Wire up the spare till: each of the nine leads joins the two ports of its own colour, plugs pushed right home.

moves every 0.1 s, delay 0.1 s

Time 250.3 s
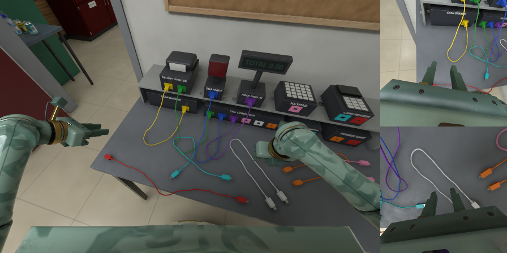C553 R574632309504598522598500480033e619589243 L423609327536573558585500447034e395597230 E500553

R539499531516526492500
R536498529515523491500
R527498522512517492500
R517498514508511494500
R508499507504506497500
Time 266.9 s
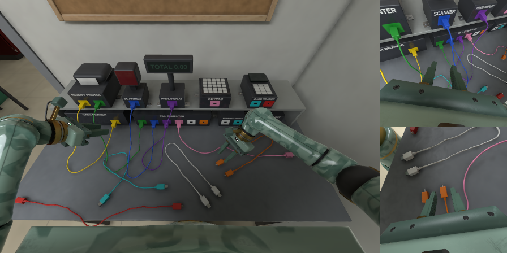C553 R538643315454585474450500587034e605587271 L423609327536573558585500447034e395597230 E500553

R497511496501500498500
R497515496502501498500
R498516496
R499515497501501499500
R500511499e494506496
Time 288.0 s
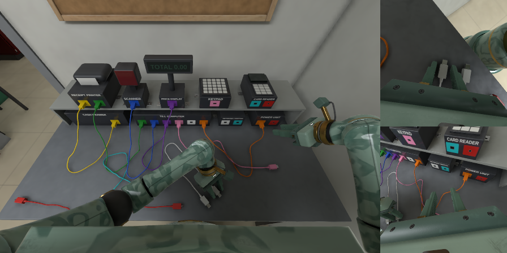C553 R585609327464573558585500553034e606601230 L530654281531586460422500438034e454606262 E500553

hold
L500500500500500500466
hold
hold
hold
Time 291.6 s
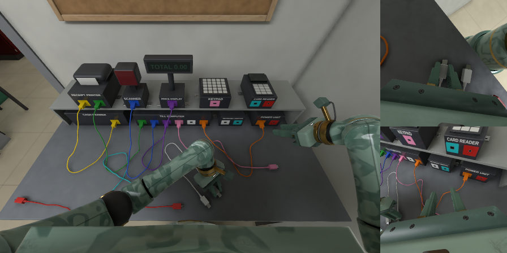C553 R585609327464573558585500553034e606601230 L530654281532586461423500437018e454606261 E500553

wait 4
L500493500
L500484500500499500500
L499472503500494500500
L497463506500489500500e491499504
L495460512500481500500e488500503
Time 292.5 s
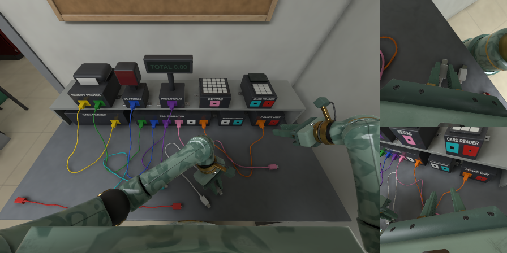C553 R585609327464573558585500553034e606601230 L530646283534587464427500432018e452606263 E500553

L494463517499473500500e486500502
L493469521499468500500e486502498
L492475523500466500500e488503494
L490482524500465500500e491505491
L490486524500465500500e495505489
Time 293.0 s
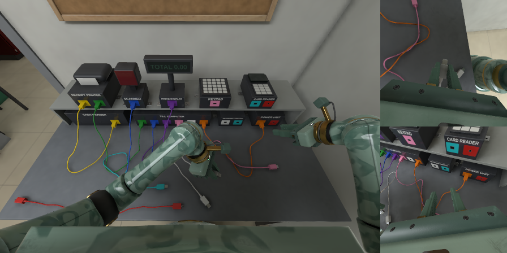C553 R585609327464573558585500553034e606601230 L526629293548587486472500404018e445606262 E500553

L489490525500465500500e498505487
L489494525500465500500e501505486
L489497524500464500500e504506485
L488499524501464500500e507505485
L487502524501465500500e510504485
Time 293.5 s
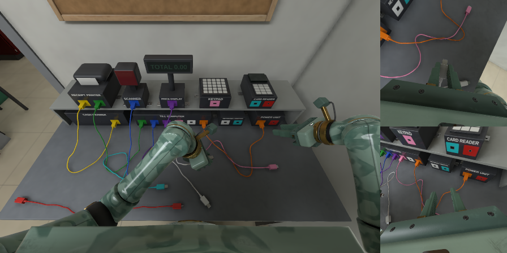C553 R585609327464573558585500553034e606601230 L520626306546587518537499407018e445609256 E500553

L487504524500465500500
L486508524500465500500
L486511523500465500500
L485516523501465500500
L485520523500465501500e511499500
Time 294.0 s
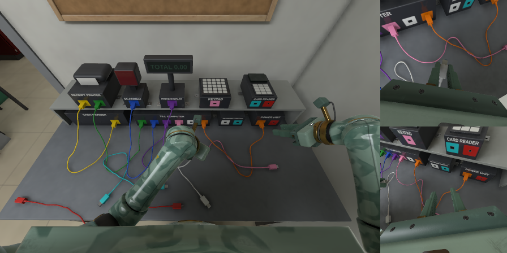C553 R585609327464573558585500553034e606601230 L512630319526587542585499448018e452611249 E500553

L486523526500468501500e506496512
L488524530500472500500e508494516
L491523534500479500500e509492520
L494521536500486500500
L497517536500493500500
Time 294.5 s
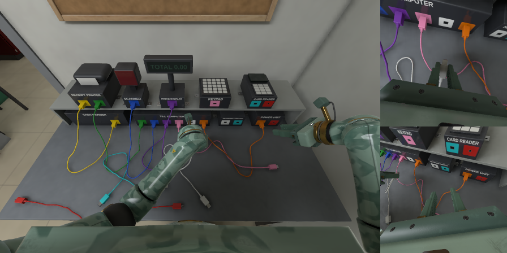C553 R585609327464573558585500553034e606601230 L506642335501587549600501496018e457608255 E500553

L498513533
L499509525501500499500
L500505516
L500502508
hold
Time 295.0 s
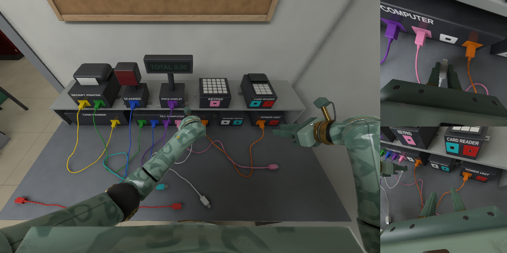C553 R585609327464573558585500553034e606601230 L505648348500587550600500500018e459603266 E500553

hold
hold
L500500503
L500500508499500501500
L500500514
L499500519499500500500
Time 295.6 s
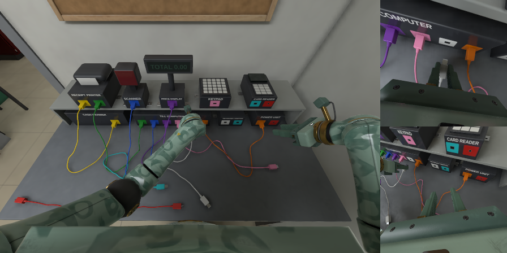C553 R585609327464573558585500553034e606601230 L505648351499587549600501500018e459602268 E500553

L499499521
L498499519
L499499515
L499499512
L500500510
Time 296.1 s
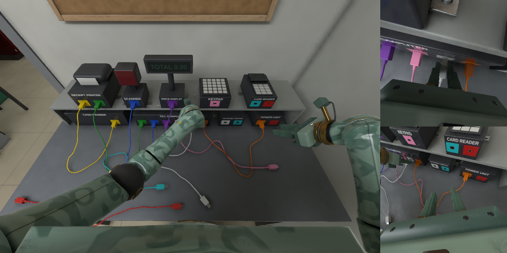C553 R585609327464573558585500553034e606601230 L505648361500587549600501500018e462595276 E500553

L500500510501499500500
L500500511
L500500511
L500500512
L500500512
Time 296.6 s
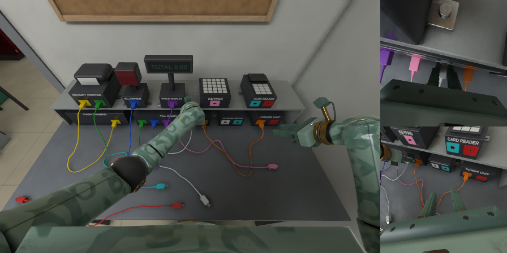C553 R585609327464573558585499553034e606601231 L505649364499588548600501501018e463592281 E500553

hold
hold
L500500509
L500500506
L500500503502500499500
L500500500501500499510
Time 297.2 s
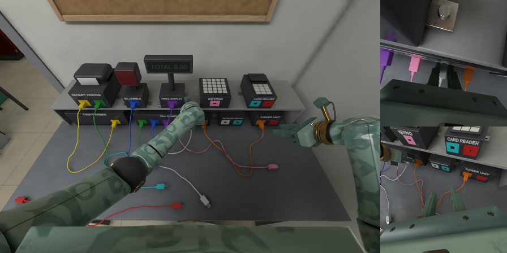C553 R585609327464573558585500553034e606601231 L505648364499588548600501500018e463592280 E500553

L501500499e496501500
L501500499501500500516
L500500497
L499499496
L499499495
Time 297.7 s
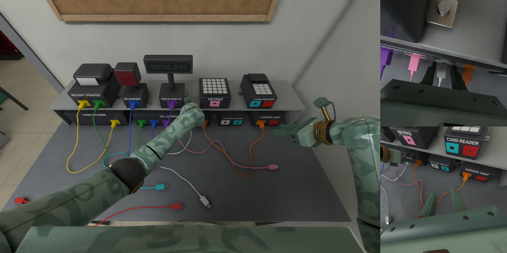C553 R585609327464573558585500553034e606601230 L505648362499587549600501500034e462593279 E500553

L500499495
hold
hold
L499500499
L499500499500500500466
hold
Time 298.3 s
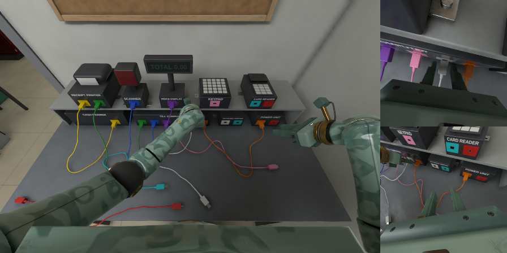C553 R585609327464573558585500553034e606601230 L505648361500587549600500500034e461595278 E500553

hold
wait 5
L500500500501500500500
L500500500502500500500
L500501502503500500500
L500501505503500500500
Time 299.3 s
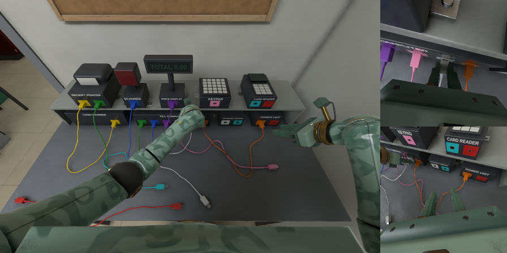C553 R585609327464573558585500553034e606601230 L505648361499587550600501500018e461595277 E500553

L500501508
L500501511
L500501512
L500501510502500499500
hold
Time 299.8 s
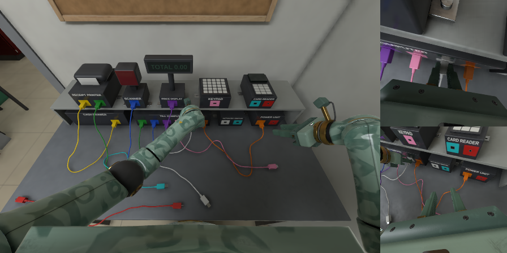C553 R585609327464573558585499553034e606601231 L505649363499586551600501500018e461594279 E500553

hold
L500501508
L500501505502500500500
L500501502501500500500
L500500500501500500510
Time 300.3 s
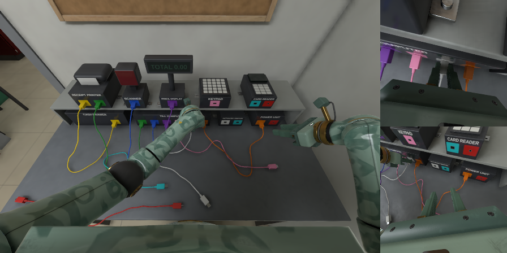C553 R585609327464573558585500553034e606601231 L505649362499586551600501500018e461595278 E500553

R500500500 L500500499
L501500498500500500511
L500499494
L500497489
L500494480
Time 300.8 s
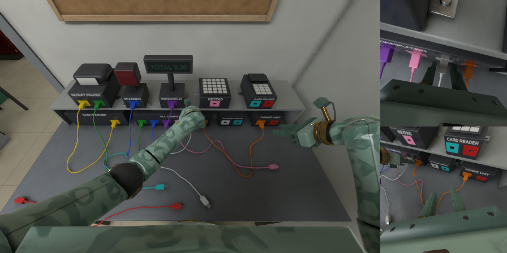C553 R585609327464573558585500553034e606601230 L505648361499586551600501500034e461596276 E500553

L500490471
L501484463500501500500
L502479459500504500500e494518469
L505476458500510500500e490516471
L509476460500518500500
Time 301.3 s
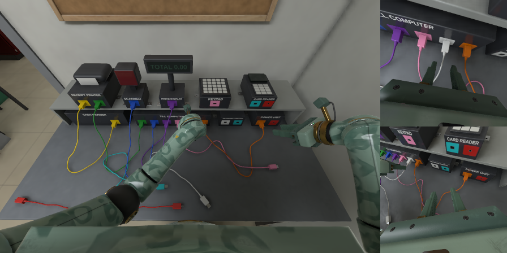C553 R585609327464573558585500553034e606601230 L505642345501586552600500498034e458604263 E500553

L513480466500527500500
L513486472500532501500
L511490475500536501500
L507492475500537500500e467499507
L501494474500537500500
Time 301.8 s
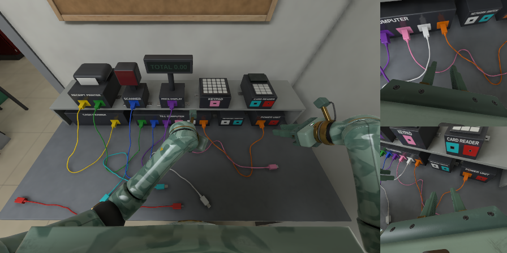C553 R585609327464573558585500553034e606601230 L511632328524586546587501452034e448609256 E500553

L495496472499537500500
L489497470499537500500
L482498467499536499500
L472500464500534499500
L463501463500531500500
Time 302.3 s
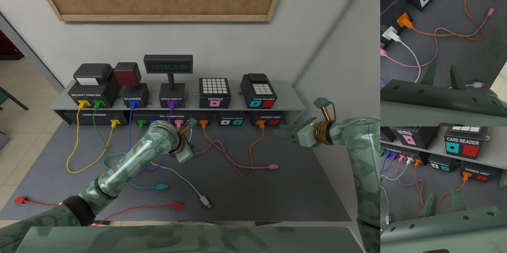C553 R585609327464573558585500553034e606601230 L507630313548586520539500408034e428606259 E500553

L457501465499525500500
L453501468499520500500e452485480
L451501472499515500500e455483475
L453502475499511500500e458481475
L463501482499508500500
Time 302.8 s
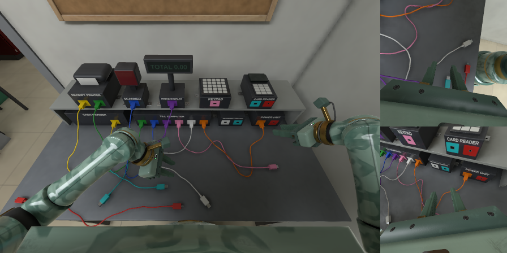C553 R585609327464573558585500553034e606601230 L485631295552585499497500400034e402599250 E500553

L476501490500505500500
L488500496
hold
hold
hold
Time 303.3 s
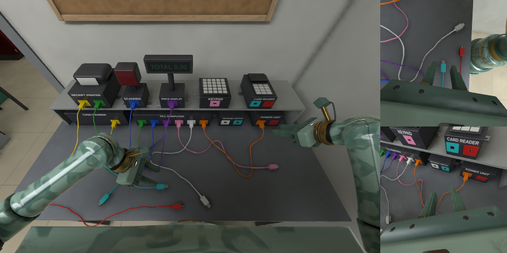C553 R585609327464573558585500553034e606601230 L473631290552585495489500401034e392593244 E500553

B500500497
B498499490
B497499478
B495498466
B494497456
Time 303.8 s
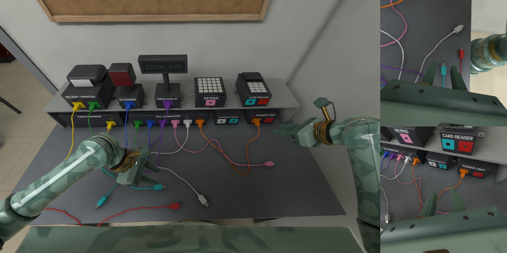C553 R585609327464573558585500553034e606601232 L473631290552585494489500401034e392593243 E500553

B492497447
B491497438
B489496431
B489496426
B488496422
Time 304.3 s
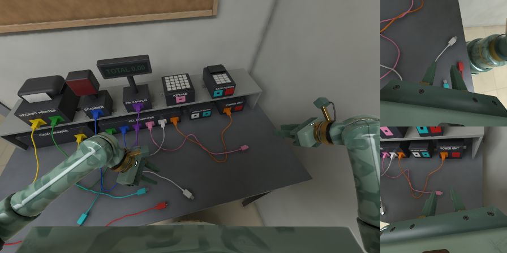C553 R585609327464573558585500553034e606601234 L473631290552585494489500401034e392593242 E500553

B488496420
B488496420
B489496423
B489496427
B490496431
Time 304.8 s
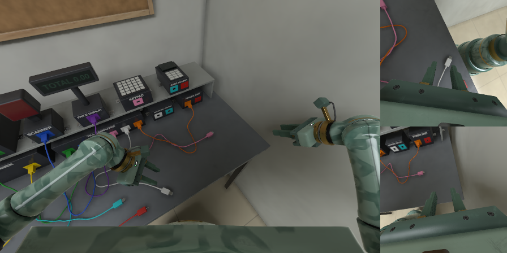C553 R585609327464573558585500553034e606601234 L473631290552585494489500401034e391593242 E500553

B491497438
B492497446
B493498457
B495498467
B497499478
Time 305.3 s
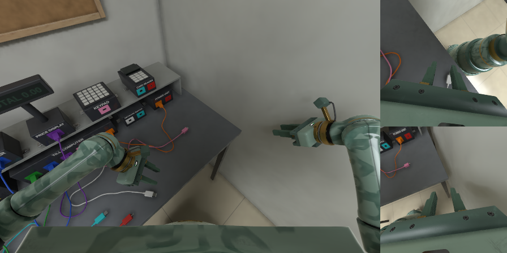C553 R585609327464573558585500553034e606601232 L473631290552585494489500401034e392593243 E500553

B499499490
hold
hold
hold
hold
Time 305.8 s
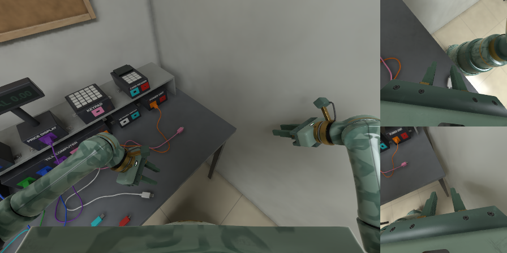C553 R585609327464573558585500553034e606601230 L473631290552585494489500401034e392593244 E500553

L495502496
L489505492
L481511486
L476517482
L477522483
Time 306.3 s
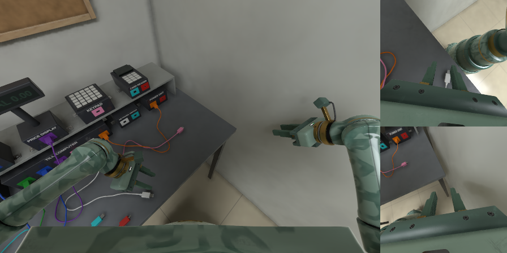C553 R585609327464573558585500553034e606601230 L467634285552585494489500401034e389591239 E500553

L482524487
L490519492
L495513497e503503491
hold
hold
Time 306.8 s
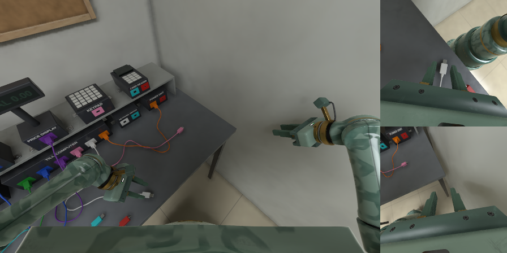C553 R585609327464573558585500553034e606601230 L461644280552585494489500401034e386589230 E500553

hold
L500503499
L500507498
L499512498500499501500
L498516498
L499518498500500501500
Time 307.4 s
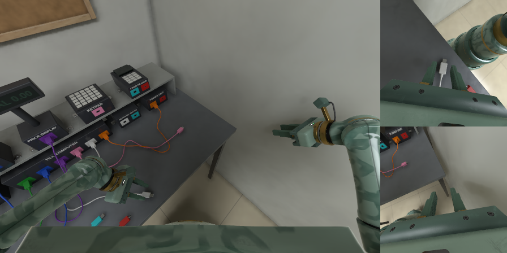C553 R585609327464573558585500553034e606601230 L461647280551586494490500401034e387590228 E500553

L499517498500500501500
L500512499
L500507500
hold
hold
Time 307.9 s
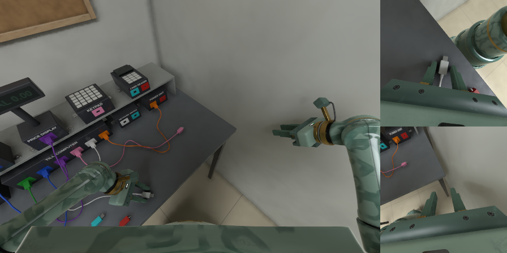C553 R585609327464573558585500553034e606601230 L460654279550586494490500401034e389592227 E500553

L500500500501500501466
hold
L500500500500500500500
hold
hold
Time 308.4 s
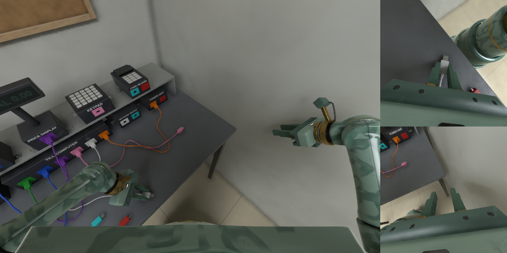C553 R585609327464573558585500553034e606601230 L460654279550587495490500401018e389592227 E500553

hold
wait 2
L500493500
L499484502500499500500
L496473507500495500500e491491503
L493464514500491500500e488488505
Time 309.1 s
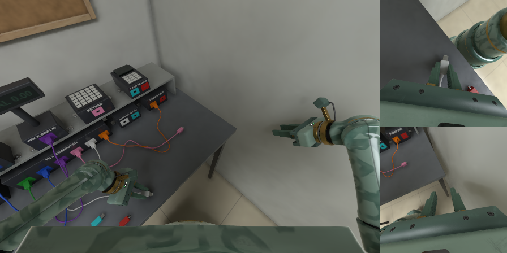C553 R585609327464573558585500553034e606601230 L460650280550587496491500400018e388591227 E500553

L489462525500483499500
L484465535500476499500
L481470543500471499500
L480473547500467500500e499498510
L482479546500465500500e505506510
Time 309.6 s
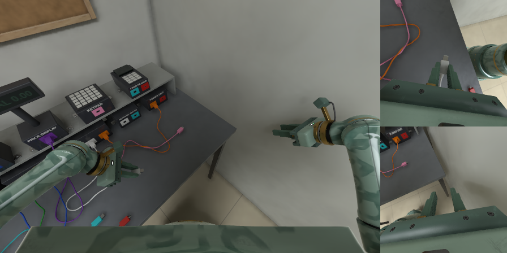C553 R585609327464573558585500553034e606601230 L452632297548586516531500405018e382584231 E500553

L484484544500465500500e509510511
L486490541500464500500e514515512
L489493537500464500500e519518513
L492496533500464500500e524521515
L494498530500464500500e529523517
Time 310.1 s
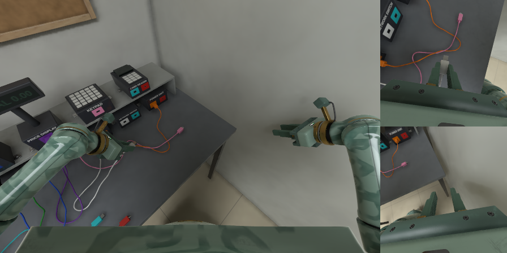C553 R585609327464573558585500553034e606601230 L444626319528587541583500444018e388590238 E500553

L496501527500464500500e534524518
L497502525500464500500e539524520
L498503524500464501500e544522521
L499505522500464501500
L500506521500464500500
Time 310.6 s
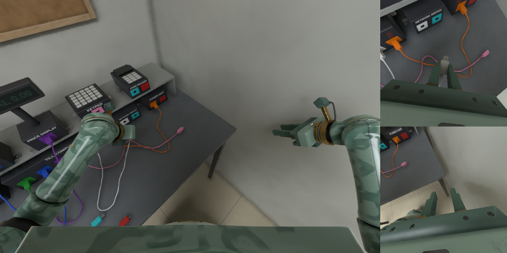C553 R585609327464573558585500553034e606601230 L442626334497587550600500507018e406602248 E500553

L501508520500464500500
L499512520499466500500
L497517520499470501500
L492524521500477501500e517495521
L487530521500485500500
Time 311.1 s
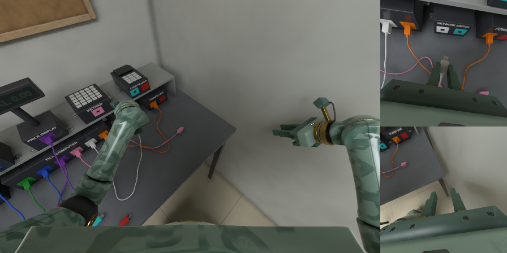C553 R585609327464573558585500553034e606601230 L441633345469587538578500563018e430607259 E500553

L484532519500492500500
L485529516
L489522511500500500500
L492515507
hold
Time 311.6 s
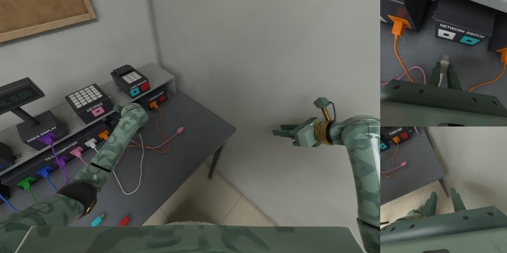C553 R585609327464573558585500553034e606601230 L434647353464587535570500571018e429603267 E500553

L499502500
hold
hold
L497500502
L492500505
L486499508
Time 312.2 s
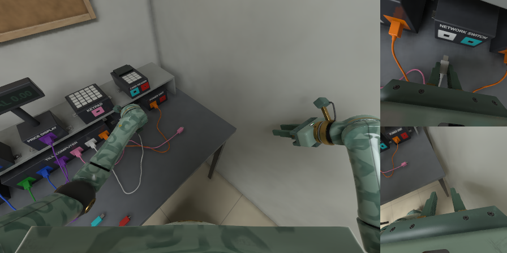C553 R585609327464573558585500553034e606601230 L432648354465587535571500571018e428602267 E500553

L482499511
L482499512
L484499512
L487500510e493492509
L490499509e494493508
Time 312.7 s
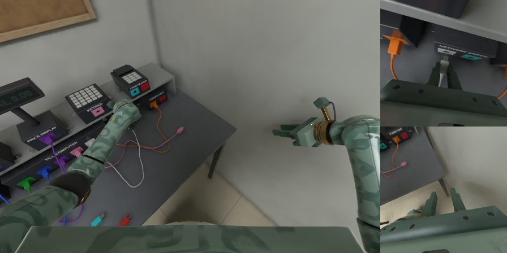C553 R585609327464573558585500553034e606601230 L424648360465587535571500571018e425599272 E500553

L492500507500499501500e497495506
L493500507501499501500
L492500507
L491501508
L491501508
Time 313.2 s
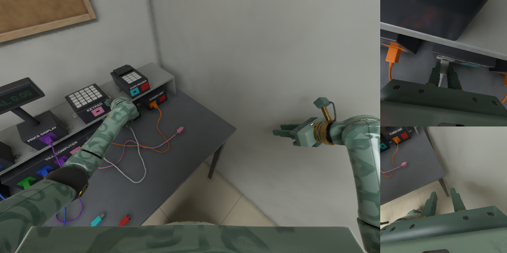C553 R585609327464573558585500553034e606601231 L420648364464587535570501571018e423596275 E500553

L493501506501500501500
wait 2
L492501507
hold
L491501508
hold
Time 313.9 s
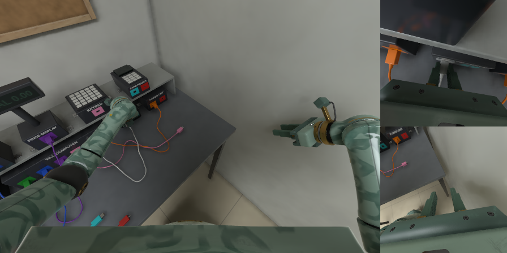C553 R585609327464573558585500553034e606601231 L420648365464587534571501571018e422596277 E500553

hold
L492501507
L494500505
L497500503
L499500501501500500500
L500500500
L500500500500500500514
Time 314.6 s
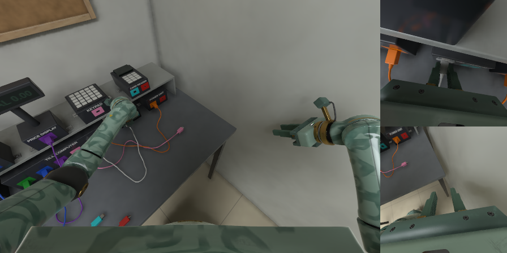C553 R585609327464573558585500553034e606601230 L420648364464587535571501571018e423596275 E500553

L501498499
L502495498500500500508
L506488494
L511482489
L519478481500502500500
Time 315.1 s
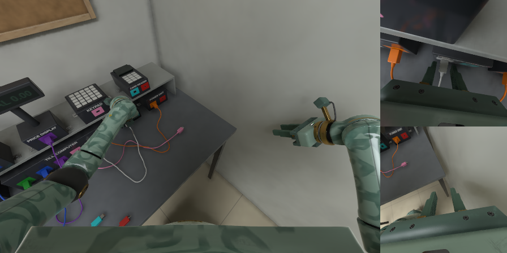C553 R585609327464573558585500553034e606601230 L422646362464587535570501571034e423597274 E500553

L525477474498505499500
L530480468496511497500e505513479
L533485464493518495500e502512477
L533490462491525495500e499510478
L529493463489529495500
